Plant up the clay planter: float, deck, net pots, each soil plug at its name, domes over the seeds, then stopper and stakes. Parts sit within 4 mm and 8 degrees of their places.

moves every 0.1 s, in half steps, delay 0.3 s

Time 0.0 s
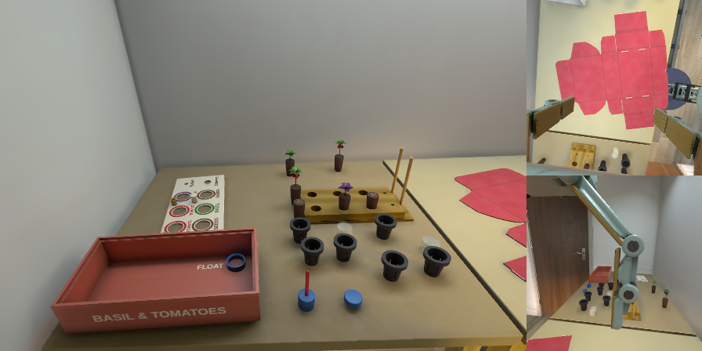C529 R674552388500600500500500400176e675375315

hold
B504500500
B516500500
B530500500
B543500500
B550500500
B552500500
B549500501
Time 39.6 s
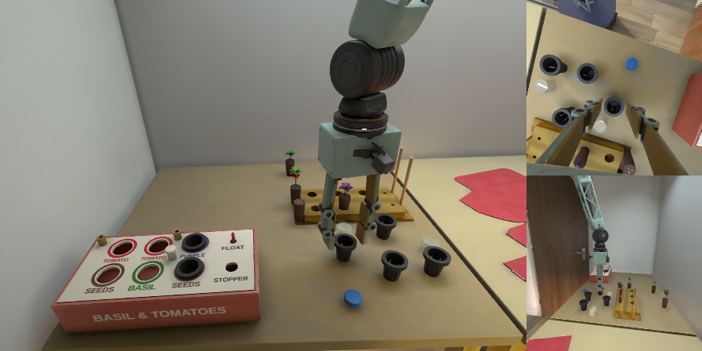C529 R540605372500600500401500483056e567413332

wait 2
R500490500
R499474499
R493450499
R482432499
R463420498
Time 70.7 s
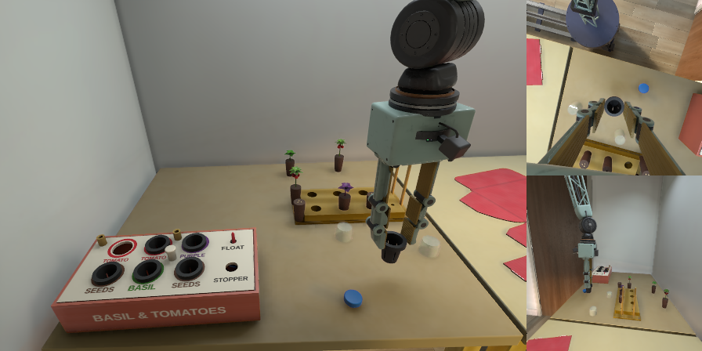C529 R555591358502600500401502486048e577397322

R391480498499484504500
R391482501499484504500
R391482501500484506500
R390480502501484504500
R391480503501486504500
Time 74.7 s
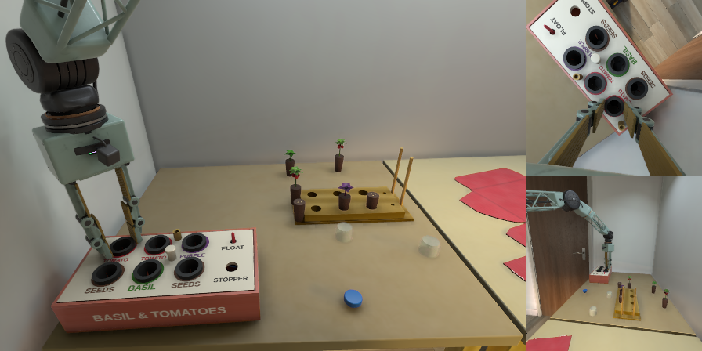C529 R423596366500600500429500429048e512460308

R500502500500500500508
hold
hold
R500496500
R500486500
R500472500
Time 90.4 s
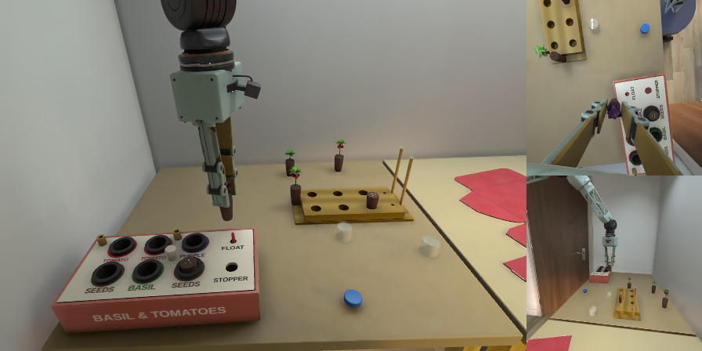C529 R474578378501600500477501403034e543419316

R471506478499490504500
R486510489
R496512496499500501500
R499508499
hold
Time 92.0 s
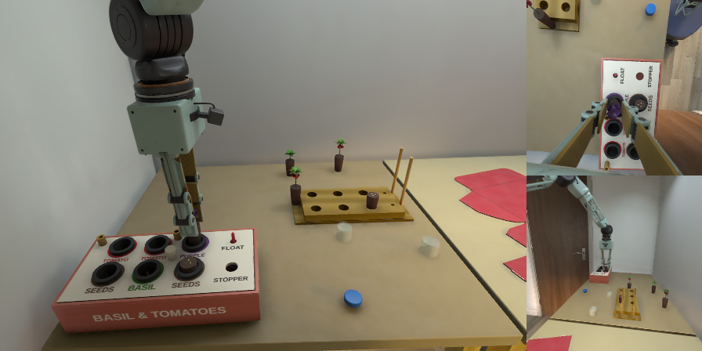C529 R460588368501600499493499400034e532428311

R500508500
hold
hold
R501500499500500500510
R500500500500500500509
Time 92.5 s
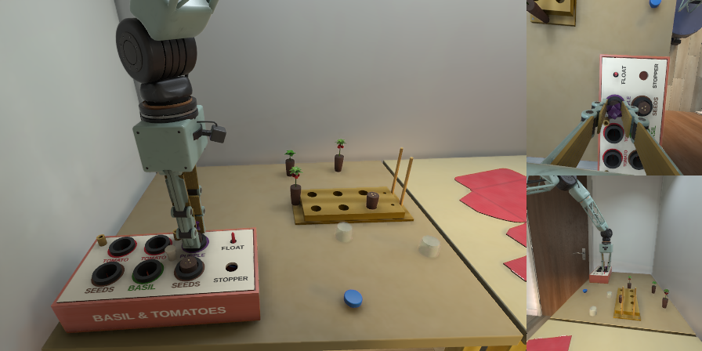C529 R460594368500600500493500400034e530432313

R500500500
hold
R500498500
R500488500
R500474500
R500452500
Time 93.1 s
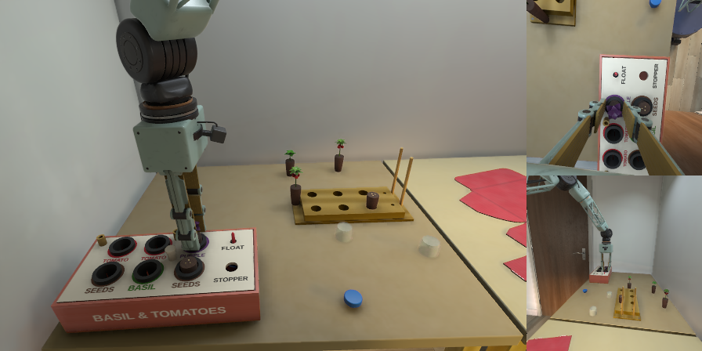C529 R460594368500600500493500400043e530432313

R504438504500500500508
R520440519
R539452537
R556476557
R569490569
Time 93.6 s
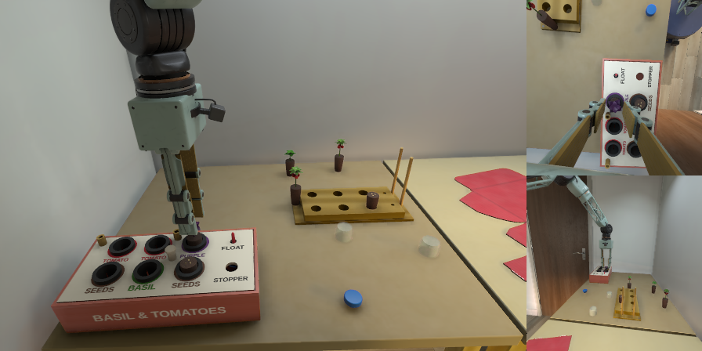C529 R461583368499600500493500400049e533426311

R576500574
R576500574499502499500
R575498572
R575500575
R575500575
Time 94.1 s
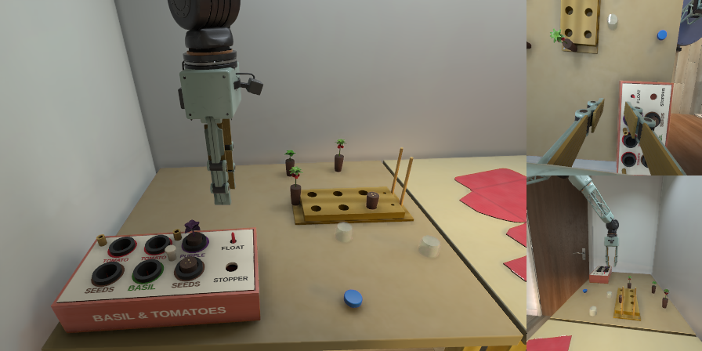C529 R478578385499600499493499400051e544421319

R575500575
R576500574501502499500
R575500572
R571498571
R565498565504502499500
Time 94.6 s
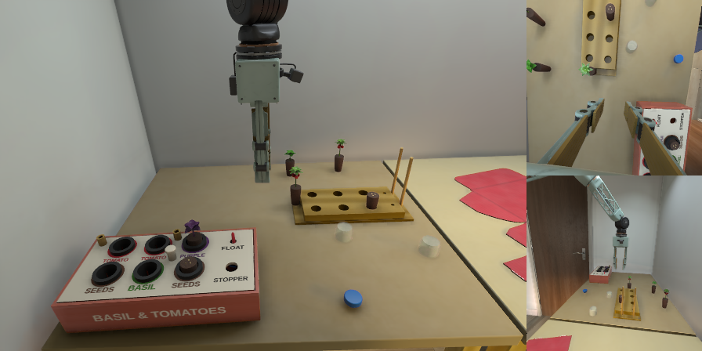C529 R499578405499600499493499400051e556422331

R555502553
R540506539
R523510525
R512514511
R503512503
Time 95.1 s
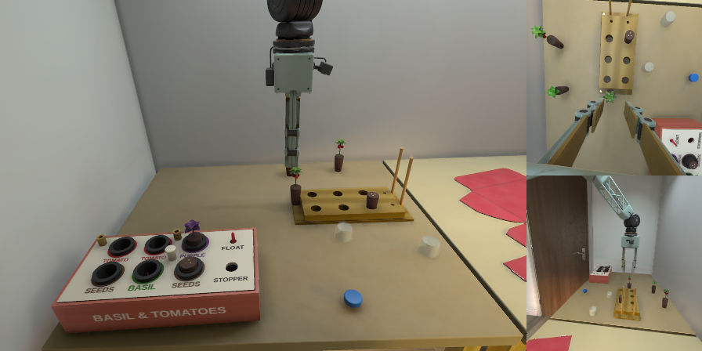C529 R516578422499600499491499400051e567425341

R501508501
hold
hold
hold
R501512499500498500500
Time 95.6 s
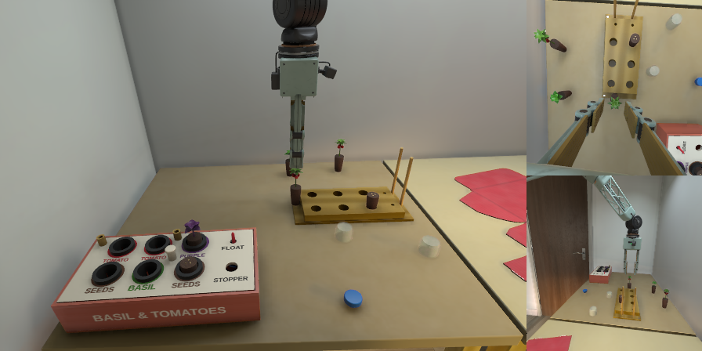C529 R519581425500600500491500400051e569427343

R504528499500494500500
R504552501500488500500
R501568501500484500500
R500572500500486500500
R500562500500490500500
R501540499501494501500
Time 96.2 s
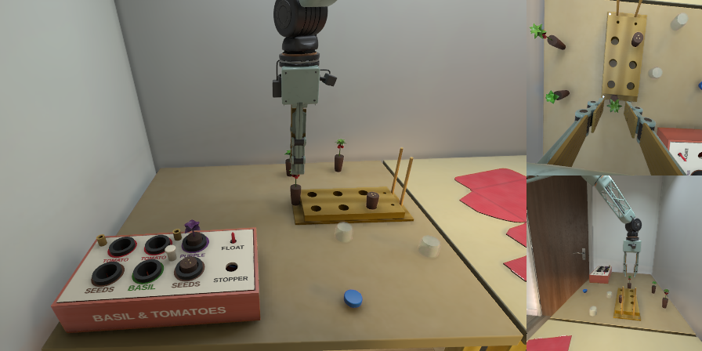C529 R519587425500600500496500400051e568430345

R500524500501498501480
R501512499
hold
hold
hold
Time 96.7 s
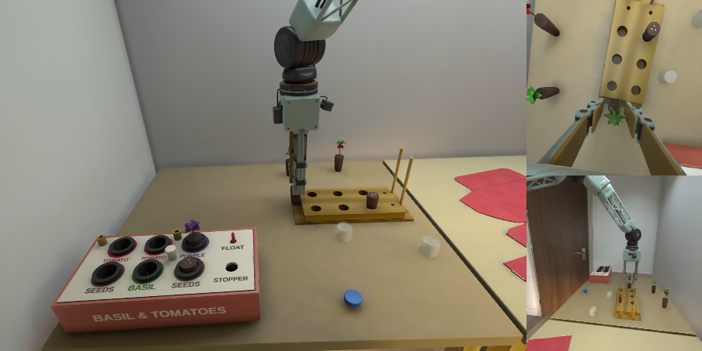C529 R519601425500600499504499400051e566439349

hold
hold
hold
R500488500
R500472500
R499446501
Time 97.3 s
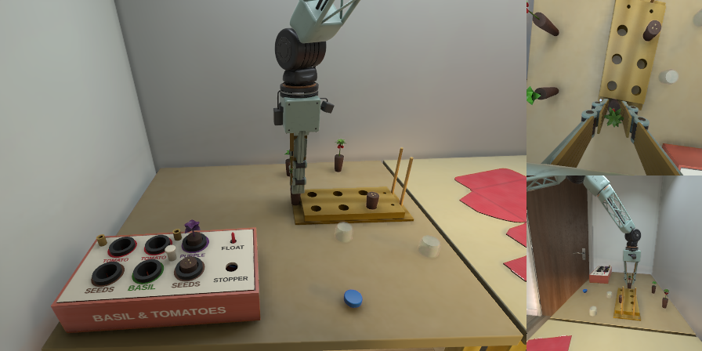C529 R520602425500600500504500400033e566439349

R494426500
R481410490
R464410482
R440426473
R420448465
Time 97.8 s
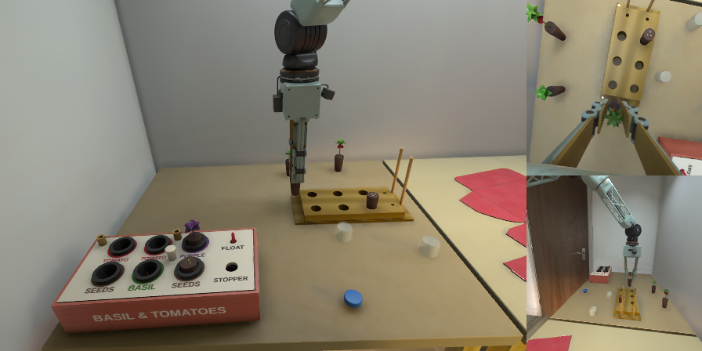C529 R519591425500600500504500400033e567432346

R409472456
R404486452
R404494449
R407496447
R410496441
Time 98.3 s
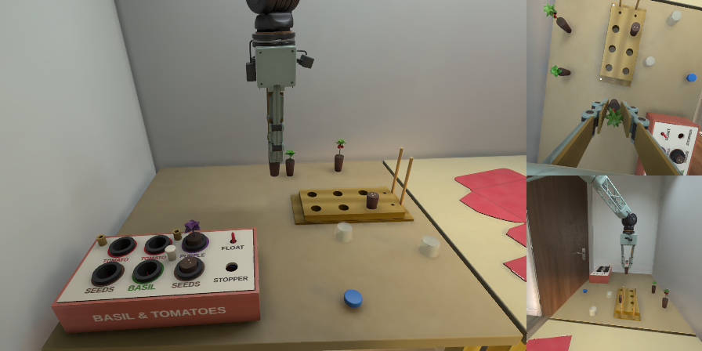C529 R502573417500600500504500400033e560425336

R413494438
R415492435
R417494434
R420494431
R422494428
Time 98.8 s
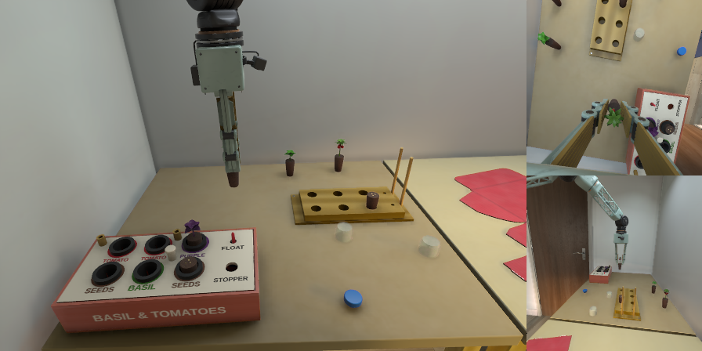C529 R477572401501600500504500400033e546428327

R425494425
R429496423
R434506428
R441518435
R458532454
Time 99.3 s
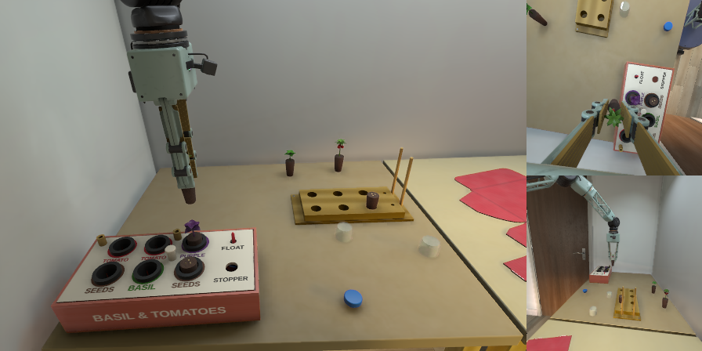C529 R455570382501600500504500400033e534429315

R477536475
R490530490
R499520496
R501512499
R500508500
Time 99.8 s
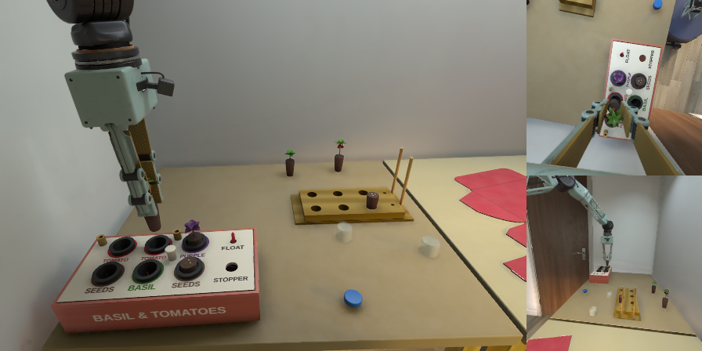C529 R442575367501600500504500400033e525433307

hold
hold
hold
R501510501
R501522501
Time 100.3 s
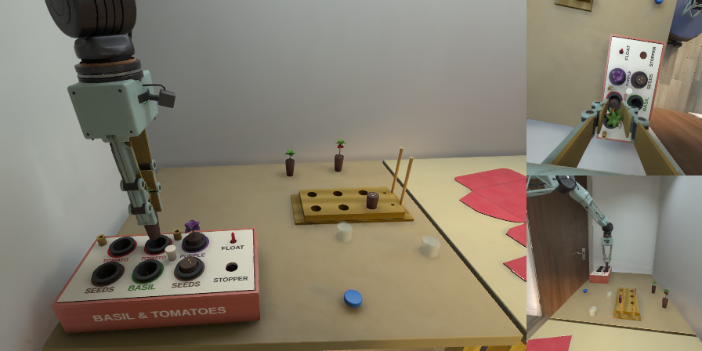C529 R441579367500600500504500400033e524434308

R500540500
R500552500
R499554501
R500546500
R500530500
R500518500
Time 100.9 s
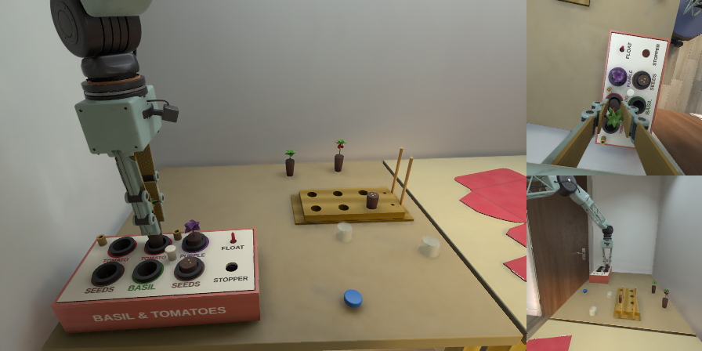C529 R442587367500600500504500400033e523439309

R500508500
hold
R500500500
hold
R500500500500500500510
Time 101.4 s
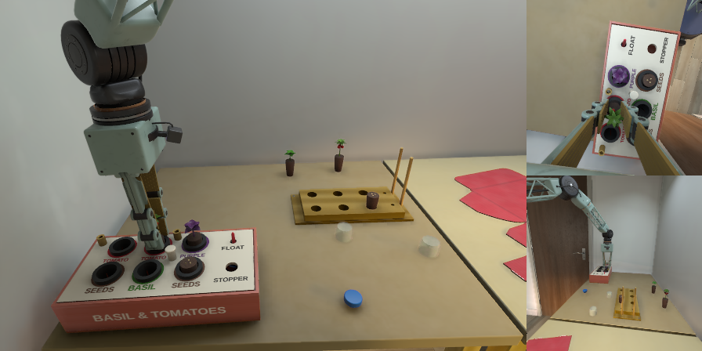C529 R441595367500600500504500400033e521443310

hold
R500500500
hold
R500498500
R500488500
R500472500
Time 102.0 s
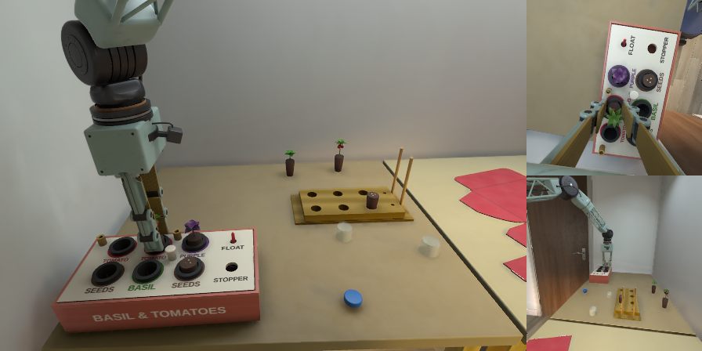C529 R441594367500600500504500400044e521443310

R500446500
R501426501
R509420503
R521434507499504499500
R548462516499514499500
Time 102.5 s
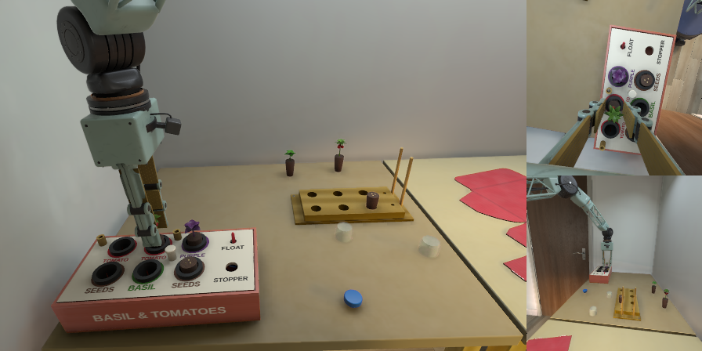C529 R441589367500600500504500400044e522439309

R574486527499526499500
R591504532499534499500
R598510534499536499500
R601516534499536499500
R598514536500538497500
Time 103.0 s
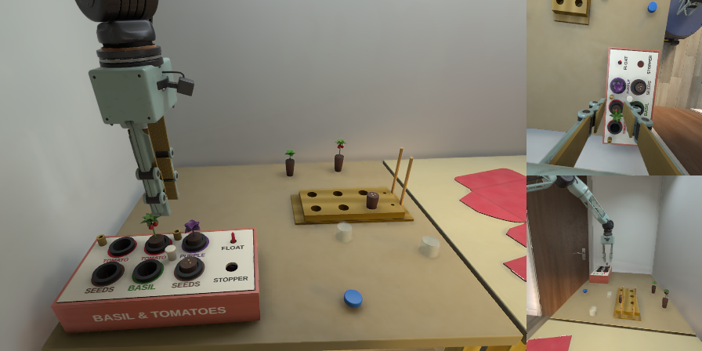C529 R451574370499600500494500400044e531427309

R600516535500538497500
R598514534500536497500
R600514535500536497500
R600516535500536497500
R600516535500538497500
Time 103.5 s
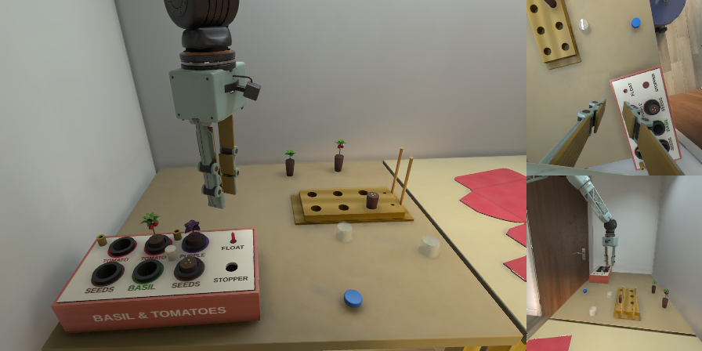C529 R478578380499600500459499409044e545418317

R598514534500538497500
R598514534500536497500
R600516535500536497500
R601516534500536497500
R598516534500536497500
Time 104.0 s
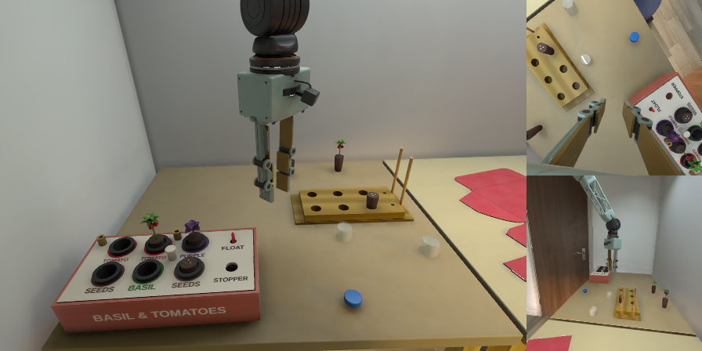C529 R506582389498600500430499429044e559413325

R597514535500536497500
R600514535500538497500
R598516534500538497500
R598516534500536497500
R595514534500534497500
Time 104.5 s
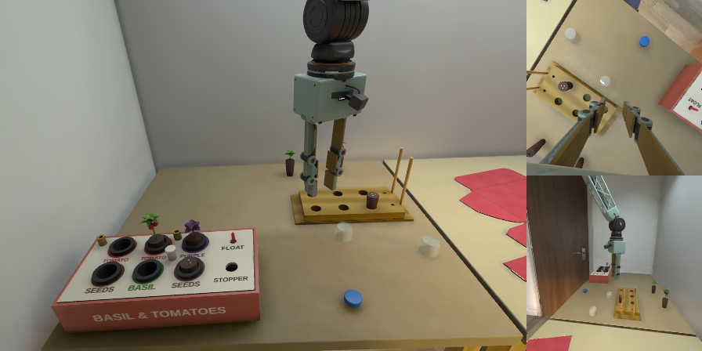C529 R533587399498600500410499457044e574411334

R590514531500534497500
R574514524500528497500
R556516520501520496500
R533516512501510496500
R517516505
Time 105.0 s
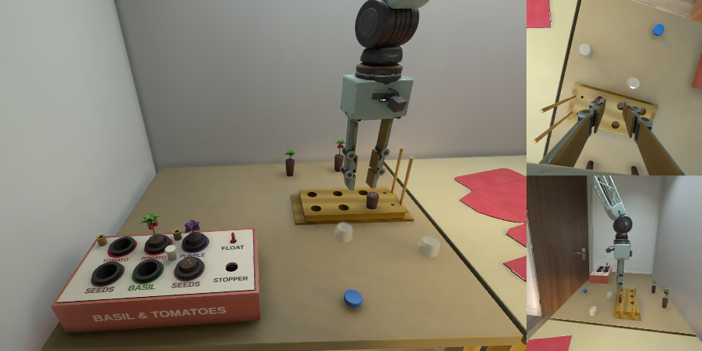C529 R559591408498600499400498490044e589412343

R507512501501500499500
R500506500
hold
hold
R500500500
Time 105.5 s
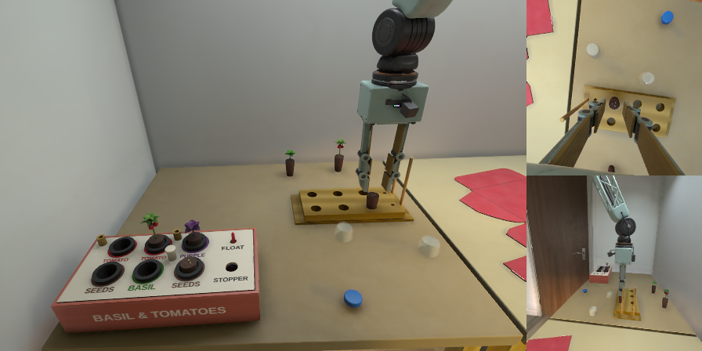C529 R568595411499600500400499500044e594414347

hold
R500504500
R500514500
R500526500
R500530500
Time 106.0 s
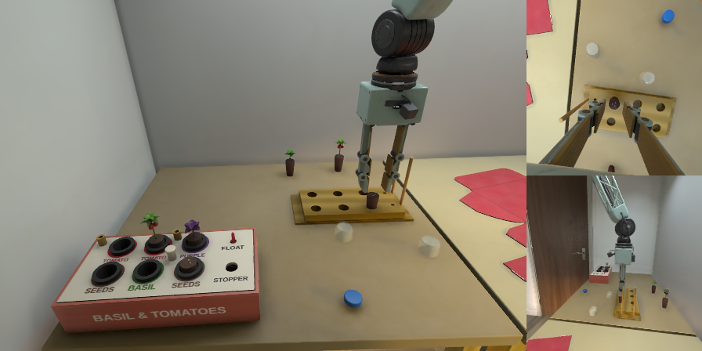C529 R568595411500600500400500500044e593415347

R500526500500500500483
R500514500
R500504500
R500500500
hold
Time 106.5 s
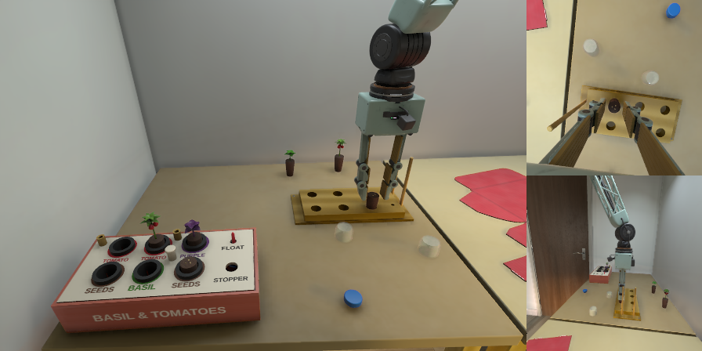C529 R568602411500600500400500500042e592419350

hold
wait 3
R500488500
R499474499
R493450496
R480438492
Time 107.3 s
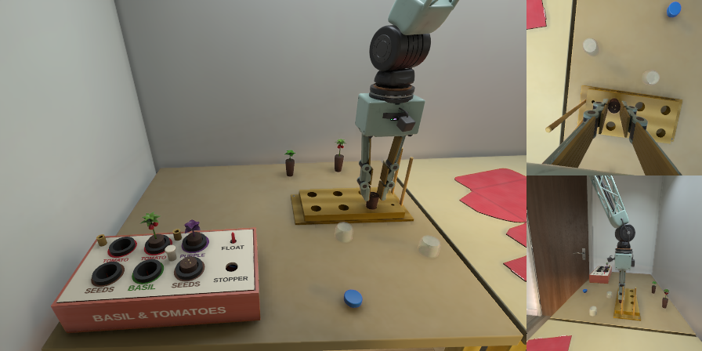C529 R568602411500600500400500500029e592419350

R453440480
R427454469
R409468462
R404474458
R403476456
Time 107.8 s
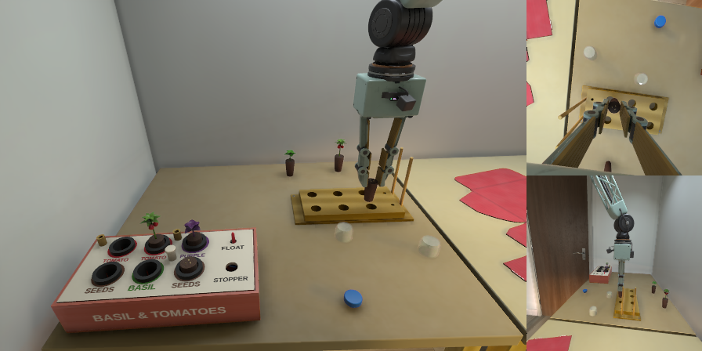C529 R563589409499600500400499500029e591410343

R403476459
R403476459
R403476459
R403476456
R402476458
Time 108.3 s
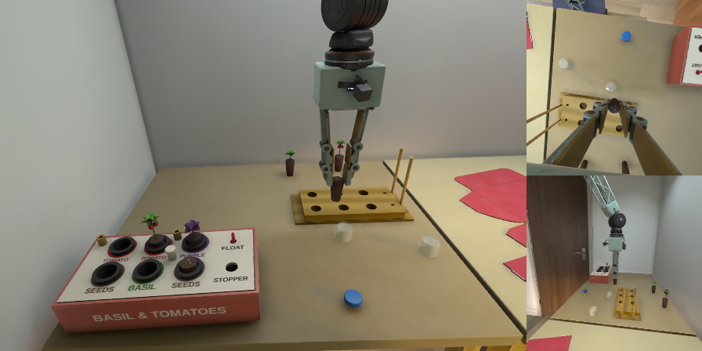C529 R537581397501600500400501500029e576407332

R403476459
R404476458
R404476458
R403476459
R403476459
